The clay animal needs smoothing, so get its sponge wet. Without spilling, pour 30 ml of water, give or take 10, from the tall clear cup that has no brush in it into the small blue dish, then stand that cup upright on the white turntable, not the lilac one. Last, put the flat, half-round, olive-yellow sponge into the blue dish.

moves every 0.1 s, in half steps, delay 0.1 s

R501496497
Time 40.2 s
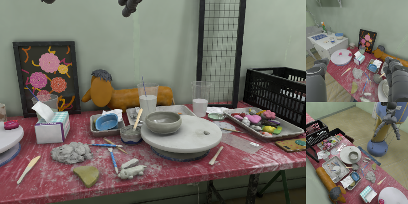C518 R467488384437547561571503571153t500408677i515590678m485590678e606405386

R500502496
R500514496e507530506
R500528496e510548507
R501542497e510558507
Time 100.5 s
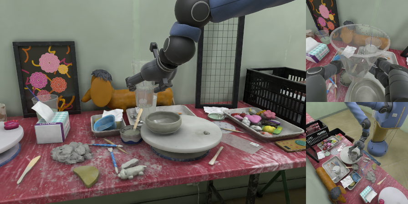C518 R494550447466556576591501541064t500456676i515542678m485542678e624460396

R534496498
R521496497
R514496498
R514496498e525550502
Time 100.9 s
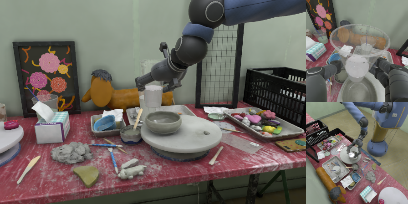C518 R500550447466555576591500541064t500456676i515542678m485542678e634470396

R516494497e528564503
R516496497e529566500
R514496498e524560500
R516496497502502499500e523548496
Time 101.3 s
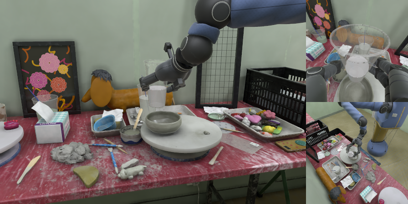C518 R504551447466555576591500540064t500456676i515542678m485542678e640480396

R514494498e520536495
R512496497e519532494
R509494496e513504494
R511496495e508478494
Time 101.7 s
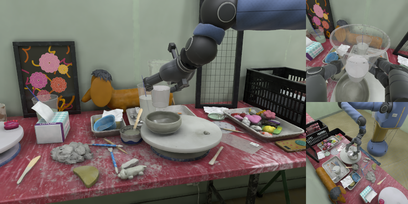C518 R507551447467555577592500540064t500456676i515542678m485542678e644487395

R514494496e511460491
R523494496e518430481
R539494498e527398468
R554494498
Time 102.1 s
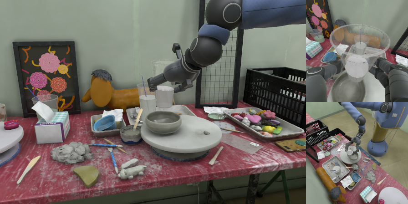C518 R511551447467555577592500540064t500456676i515542678m485542678e646479393

R563496498498502501500
R575500497
R587508498
R576522498
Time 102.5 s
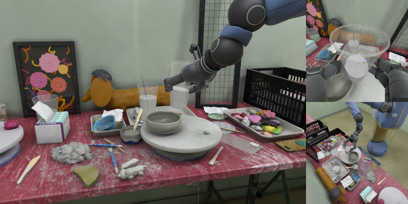C518 R526551448468555577592500538064t500456676i515542678m485542678e653457384

R552542498
R526550499
R510544498
R501532497500502500500
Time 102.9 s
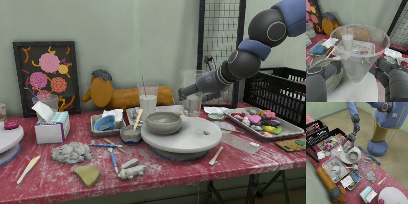C518 R535561448468555577592500539064t500456676i515542678m485542678e659450378

R500520496
R500508496
hold
hold
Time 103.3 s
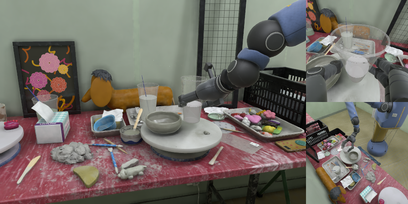C518 R536565448468555577593500538064t500456676i515542678m485542678e658453380

hold
hold
hold
R499494498
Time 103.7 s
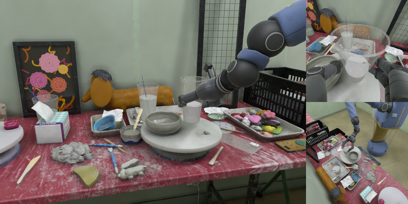C518 R536565448468555577593500538064t500456676i515542678m485542678e658453380

hold
R498494496
hold
hold
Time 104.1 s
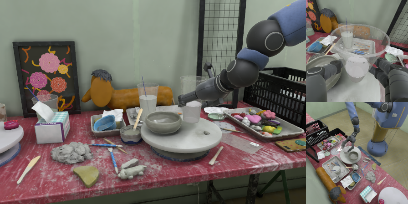C518 R535565448468555577593500538064t500456676i515542678m485542678e658453380

R501496497
R501500497503500501500
R501504497504500500500
R503508497
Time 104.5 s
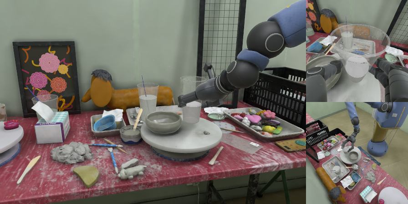C518 R535565448468555577593500538064t500456676i515542678m485542678e658453380

R501508497
R501506497
R501506497
R501506497
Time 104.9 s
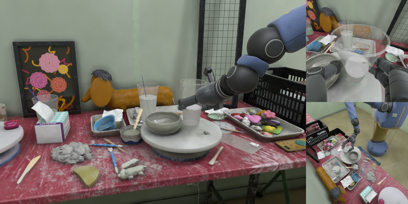C518 R536568448468554578593500538064t500456676i515542678m485542678e657455381

R501494497
hold
hold
hold
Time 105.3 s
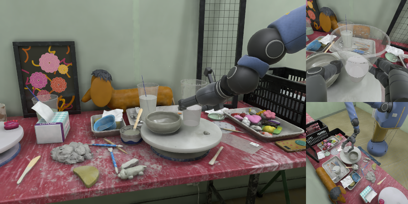C518 R536569448468554578593500538064t500456676i515542678m485542678e657455381

hold
hold
R498496496t500508499i500493499m500493499
Rt500504500i500497500m500497500
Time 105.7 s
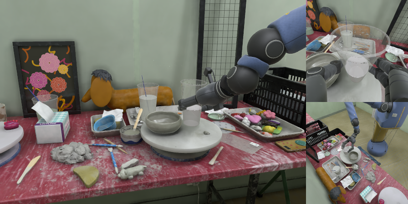C518 R536569448468554578593500538064t500456676i515542678m485542678e657455381

Rt500499500i500501500m500501500
Rt500498500i500502500m500502500
Rt500497500i500503500m500503500
Rt500497500i500504500m500504500
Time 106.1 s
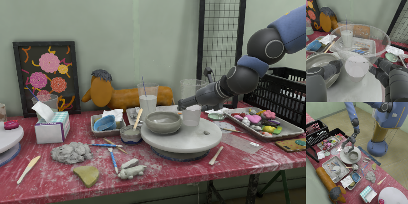C518 R535569448468554578592500538068t500454677i515544678m485544678e657455381

Rt500491500i500509500m500509500
Ri500509500m500509500
Rt500494500i500506500
hold
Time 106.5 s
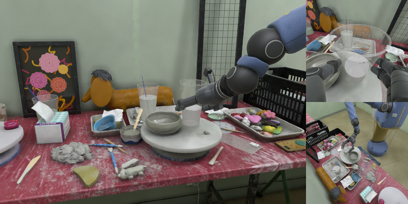C518 R535569448468554578593500538085t500446677i515553678m485552678e657455381

R501496497
R504492489
R508484479
R514470463
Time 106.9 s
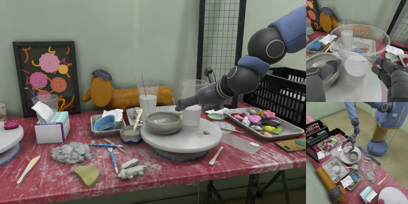C518 R536568447468554578593500538087t500444677i515554678m485554678e657455381

R520460447
R524452432
R524446421
R493454422495498498500
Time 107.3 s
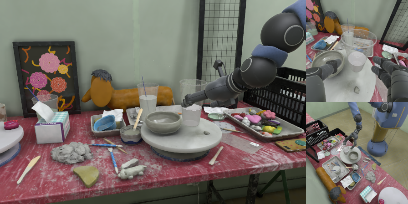C518 R541560435468554578592500538087t500444677i515554678m485554678e659446375

R452470432489494494500
R424488449485492491500
R419498462485492491500e439528550
R423500467486494493500e443540550
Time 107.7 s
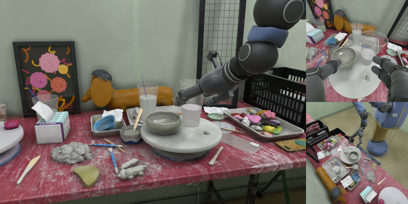C518 R530555422467561572591499542087t500444677i515554678m485554678e653442377

R434500471489494496500e460556547
R442500474489494496500e465550540
R445498476489494496500e460542533
R448500477491496495500e457534531
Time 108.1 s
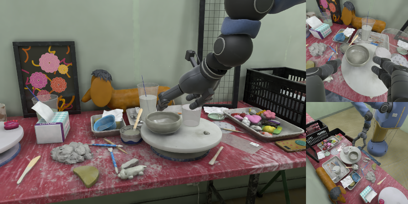C518 R516556416467568565589499546087t500444677i515554678m485554678e642450386

R451504478491496495500
R454504481491496495500
R453504479491494495500
R453508478489494496500
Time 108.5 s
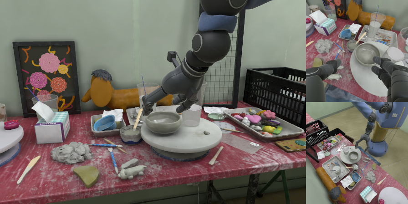C518 R506558412468574560587499549087t500444677i515554678m485554678e629448390

R445514475486494493500
R437518473483494492500
R429524469482494490500
R423534467479492488500
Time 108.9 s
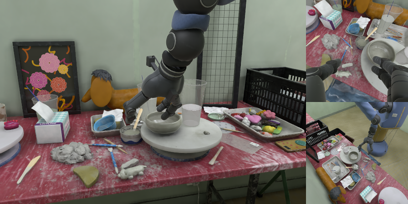C518 R493562407470581550585499552087t500444677i515554678m485554678e612440390

R418540465476492485500
R415544464474492486500
R415544464474492486500
R415544464474492486500
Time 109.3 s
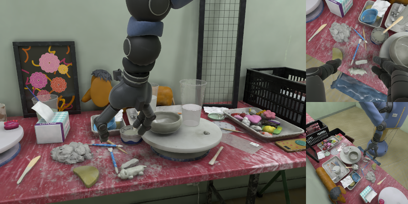C518 R475572399478591535583498556087t500444677i515554678m485554678e587434389

R421542466476492485500e396522499
R432536471479492488500
R448526477483494492500
R464516483489496494500
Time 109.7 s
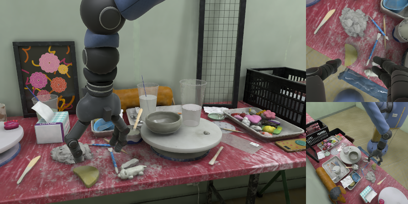C518 R459581392487598518579499561087t500444677i515554678m485554678e563436387

R481508491494498496500
hold
hold
hold
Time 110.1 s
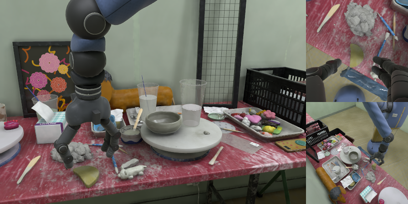C518 R455583390490599514578499562087t500444677i515554678m485554678e556438386

R501498497
hold
R501498497
R504498498
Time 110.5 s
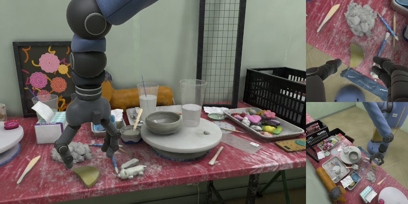C518 R455584390489598514578500562087t500444677i515554678m485554678e556438386

hold
hold
hold
R495508502497498497500t500508500i500493500m500493500
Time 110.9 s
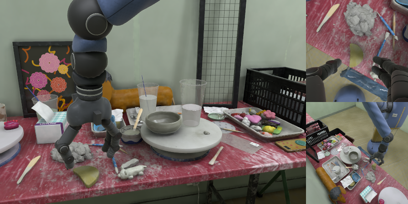C518 R456584390489598514579500562087t500444677i515554678m485554678e556438386

R491520509494496492500t500502500i500499500m500499500
R486536513491496491500t500505500i500496500m500497500
R484542514491496491500t500505500i500495500m500495500
R491538509494496492500i500495500m500495500
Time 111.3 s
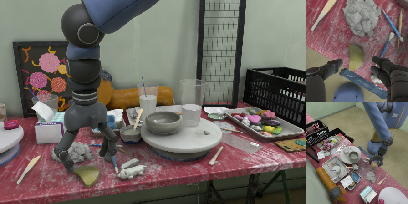C518 R454590392495599509577499564079t500449677i515550678m485551678e551440386

R496526502t500505500i500495500m500495500
R501510497t500501500i500499500m500499500
Rt500505499i500496499m500496499
Rt500502500i500498500m500498500
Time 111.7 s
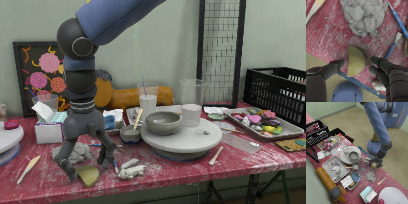C518 R453595393497600507576498565069t500454677i515546678m485546678e545444385

Rt500505500i500496500m500496500
Rt500499500i500499500m500499500
Rt500498500
Ri500501500
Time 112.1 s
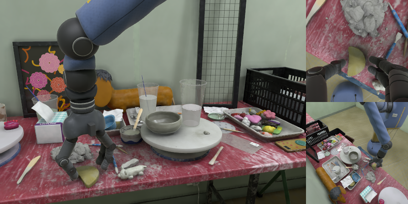C518 R453595393497600507576498565063t500458676i515543678m485543678e545444385

R501498497
R501502497
R501506497
R499506498
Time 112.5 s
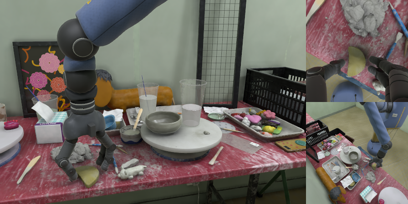C518 R453596393497600507576498565065t500455676i515543678m485543678e545444385

R499506498
R501506497
R502506499
R501496497
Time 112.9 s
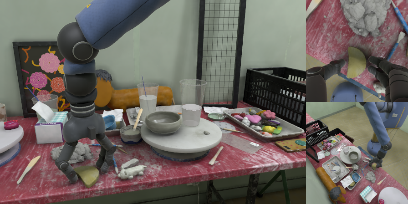C518 R453598393497600507576498565065t500455676i515543678m485543678e544445386

hold
hold
hold
hold
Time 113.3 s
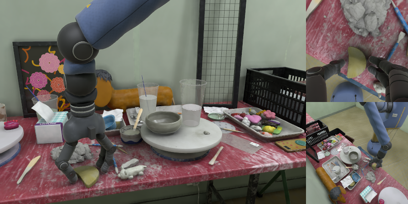C518 R453597393497600507576498565066t500455676i515543678m485543678e544445386

hold
R502496499t500506500i500494500m500494500
Rt500512500i500488500m500488500
Rt500512500i500488500m500488500
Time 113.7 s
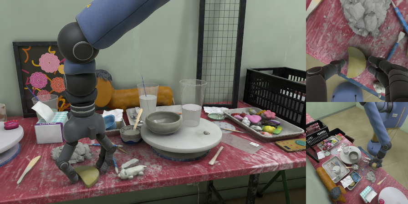C518 R453597393497600507576498565060t500458677i515540678m485540678e544445386

Rt500501500i500499500m500499500
Rt500501500i500499500m500499500
Rt500502500i500499500m500499500
R499494498m500497500
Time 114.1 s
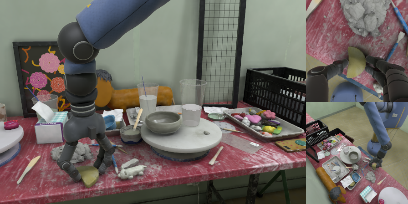C518 R453597393497600507576498565048t500464677i515534678m485534678e544445386

R499486498
R500474500
R500460500i500498500
R499448503t500501500
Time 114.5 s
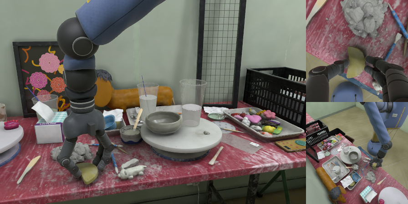C518 R453594393497600507576498565043t500467677i515532678m485532678e545444385

R498436510503502501500m500499500
R498434521506504504500t500502500m500498500
R499444542512508508500e528488503
R499458562517510512500i500499500
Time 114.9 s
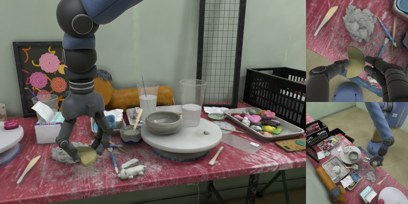C518 R452582397495599510577498563042t500467677i515531678m485531678e549437383

R499472575519512513500
R501482579522514514500i500498500m500498500
R500482577523514516500t500502500
R501482574523514516500
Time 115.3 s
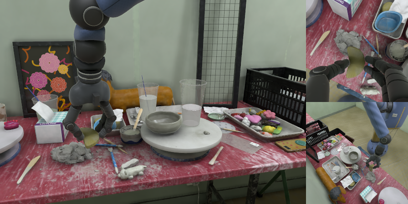C518 R451577412488597522582497557041t500468677i515531678m485531678e556436385

R501484570522514514500
R502486563519512513500m500498500e515518513
R500488553517508512500
R501490541513506509500i500499500
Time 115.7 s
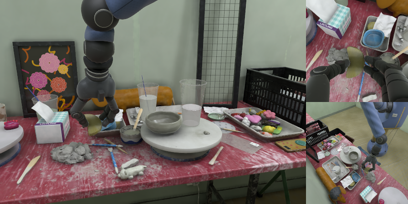C518 R451574428481591537588499548039t500469677i515530678m485530678e560437387

R501492526510506507500
R500492515508504503500
R501494506
Ri500499500
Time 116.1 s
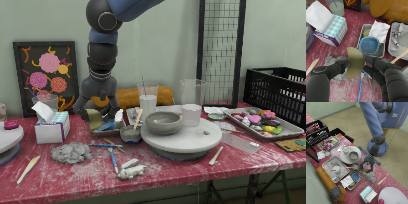C518 R451572435478587545590500545038t500469677i515530678m485529678e562438388

hold
hold
hold
hold
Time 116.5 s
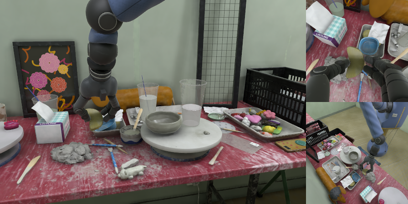C518 R451572435478587545590500545038t500469677i515529678m485529678e562438388

hold
hold
R501496502501498497500
R501496508500492491500
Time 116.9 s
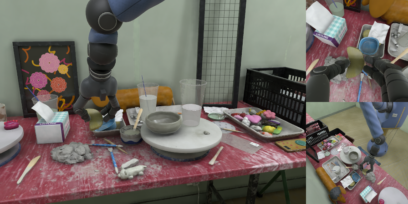C518 R451573435478587545589500545038t500469677i515529678m485529678e561438388

R501498517502486484500
R504500524502484479500
R504500529503482477500
R505500531504480474500e459516497
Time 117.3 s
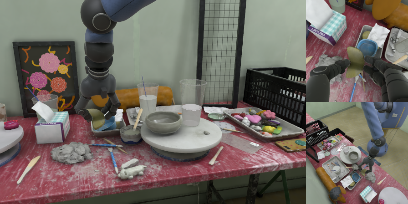C518 R452573440485589544584488553038t500469677i515529678m485529678e556437386

R504500529504478474500e464528503
R507504530504480474500e458524499
R508502532504480474500e448516491
R504500529504480474500e448520493
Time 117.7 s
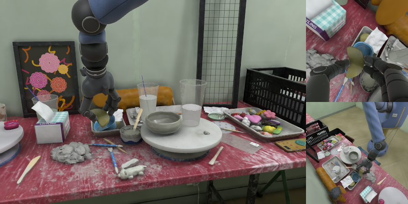C518 R453574447495590544571472565038t500469677i515529678m485529678e549439384

R505500531504480474500e455532498
R505504531504480474500e454530495
R502516534504484479500
R495524533502488486500
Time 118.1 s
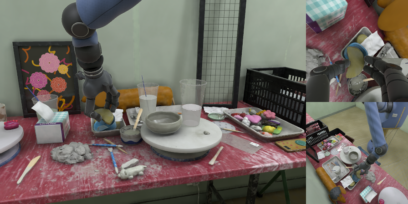C518 R454575453504589545556460573038t500469677i515529678m485529678e540442383

R493526527503494492500
R494520520
R495514513
R497510508
